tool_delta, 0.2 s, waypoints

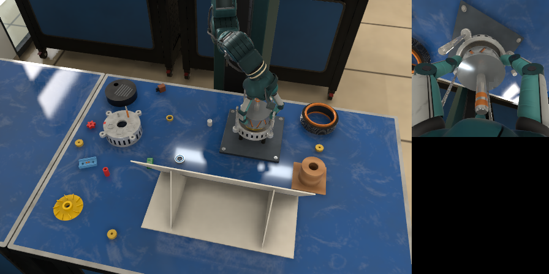R 147 863 794, 0 100 1, -95 0 30, 80, tips 0 -47 152, 43 25 152, -41 24 152. Base. Camera 981, -1 78 63, 100 1 0

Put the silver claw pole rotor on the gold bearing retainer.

R500501498501501500485t500540485i450471473m548472474 B500500500
